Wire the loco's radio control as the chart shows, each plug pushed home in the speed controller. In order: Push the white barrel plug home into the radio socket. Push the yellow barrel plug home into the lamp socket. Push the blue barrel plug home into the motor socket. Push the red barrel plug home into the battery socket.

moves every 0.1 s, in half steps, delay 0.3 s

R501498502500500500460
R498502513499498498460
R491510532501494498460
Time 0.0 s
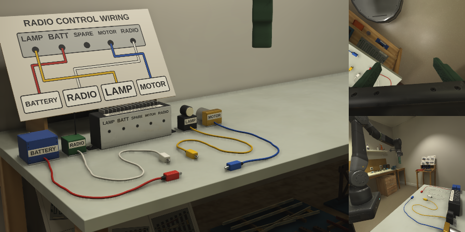C514 R526515407500600500481500402110e604425447

R481518560500486494460
R471526590499478490460
R464532607497466489470
R462532610493456490500
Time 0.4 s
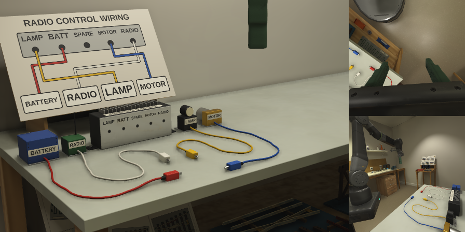C514 R525517412502600501485501401068e603425447

R465532605489450493500
R466530602486446494500
R466530600484442496500
R465530598483438499500
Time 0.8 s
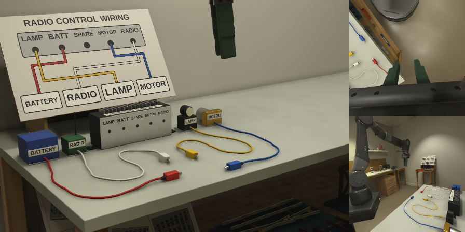C514 R517524435510599498513496401030e595426450

R468530593480436502500
R467528592479436506500
R467530592478434509500
R467532592479434513500
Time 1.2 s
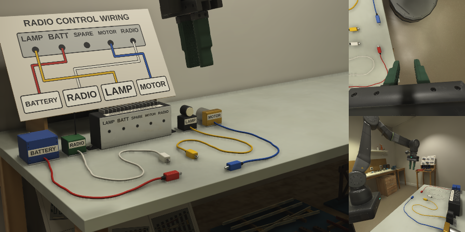C514 R509531457516598490554483418030e583430456

R465534590477434515500
R467534590478436517500
R467540592481438520500
R467546592482438522500
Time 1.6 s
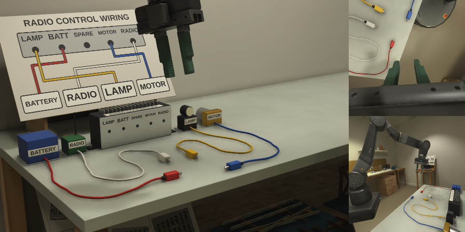C514 R501538477516597481588477457030e572435465

R469558585481440520500
R473574575482442518500
R484590549481446514500
R498600520481452508500
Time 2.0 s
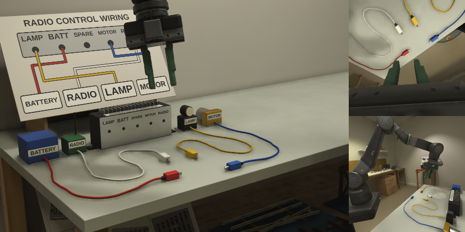C514 R493548497513595472599488506030e560444477

R504586501486466502500
R505560494494484500500
R505530494
R503510497
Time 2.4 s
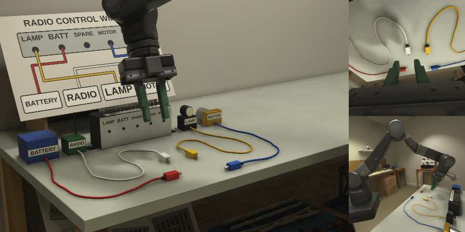C514 R490568506518591464590499543030e547459488

hold
hold
hold
hold
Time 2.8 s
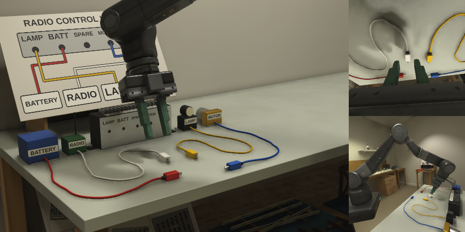C514 R490574506520591463588500547030e542464490

hold
R503496497
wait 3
R507510496
R512522492500502500500
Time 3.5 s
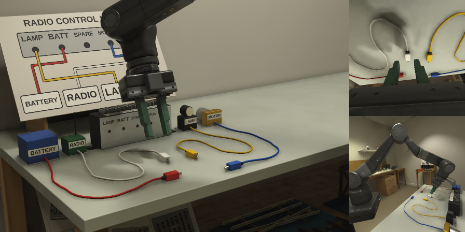C514 R490574505519591463588500547030e543463489

R512534486500504500500
R512542484
R509534487500502500500
R506520492
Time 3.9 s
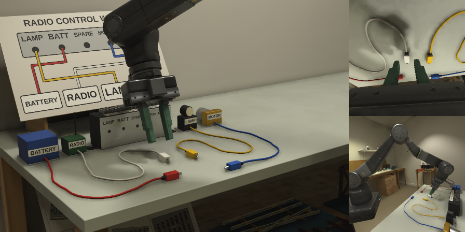C514 R492578504519591463589500546030e542464489

R503508495
hold
hold
hold
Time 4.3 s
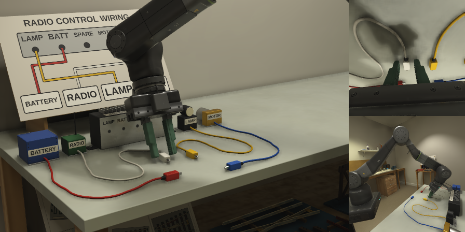C514 R493584502519591463589500545030e540466489

R502498499501500502470
hold
R502500499500500500500
hold
hold
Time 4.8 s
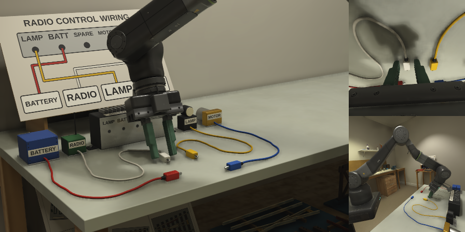C514 R493584502518591463589500545030e540466489

hold
R500490500500502500500
R500472500500508500500
R499454498500528500500
R499446498500556500500
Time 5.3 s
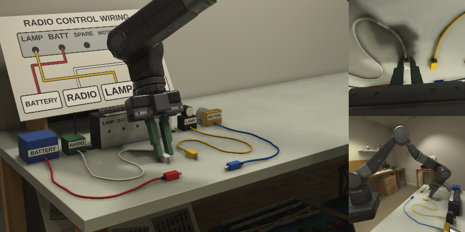C514 R493584502519591463590500545013e540466489

R499446502500576500500
R500454506500582500500
R502462514500584500500
R506470521500584500500
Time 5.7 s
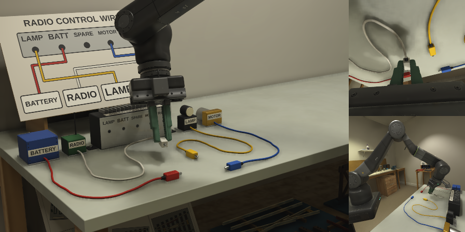C514 R493574502506591459599500515013e546459489

R513480528500584500500
R515488529500584500500
R516492531500584500500
R516494533500584500500
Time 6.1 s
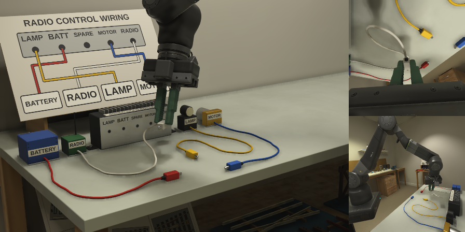C514 R493567506480591463588500453013e558448489

R518498532500582500500
R518500532502578499500
R516502533502574499500
R516504531501570502500
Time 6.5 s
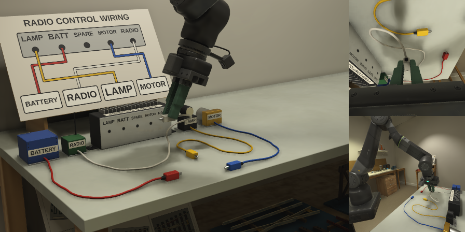C514 R497566513462591482542499409013e567441488

R515504529501562502500
R512504526500556500500
R509506524500552500500
R507508523500546500500
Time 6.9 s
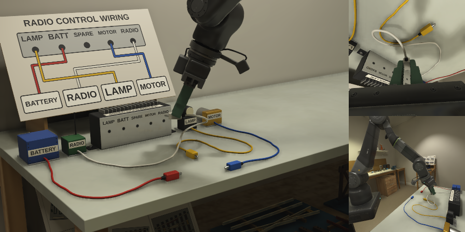C514 R500567520458591505488500401013e569439484

R505510522500544500500
R502512520500544500500
R498518521501548502500
R494522527501554502500
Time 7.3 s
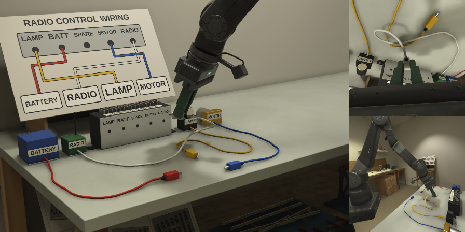C514 R501568526463591520453500412013e567440482

R492524528500548500500
R491520524500530500500
R494514514501514502500
R498506507501506502500
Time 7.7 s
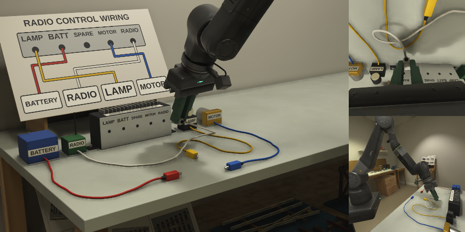C514 R500573531473591532424500435013e561444484

hold
hold
hold
R495496510500502500500
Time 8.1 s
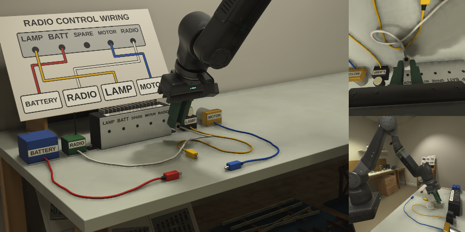C514 R499576534476591535417500444013e557448486

R488496522
R490498522500502500500
R493498512
R494496508
R495498510
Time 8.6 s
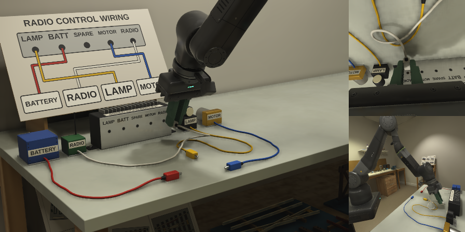C514 R498576537477591535417500444013e556449487

R495498510
R493498512
R490498516502500501500
R490498516
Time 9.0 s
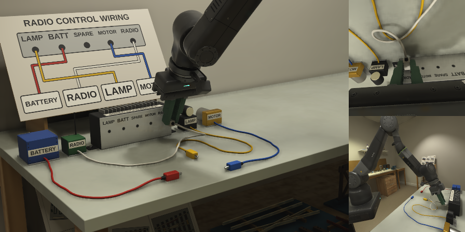C514 R496576539477591535417500445013e556450488

R490498516503500503500
hold
hold
hold
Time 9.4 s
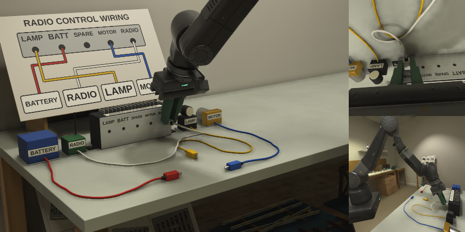C514 R495576540478591534417500445013e555451489

R493498512505500503500
R491498513
hold
hold
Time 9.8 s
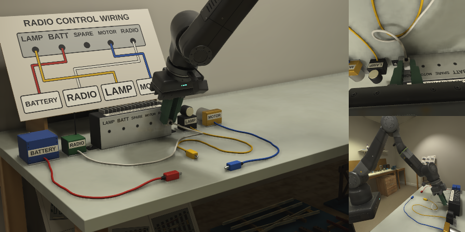C514 R495576541477591535417500445013e555451489

R496498507501500502500
R499498502
R502498499
R504498499500500500500
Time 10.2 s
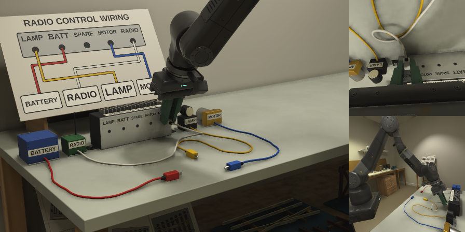C514 R495576541477591535417500445013e555451489

hold
hold
R504498499500500500517
hold
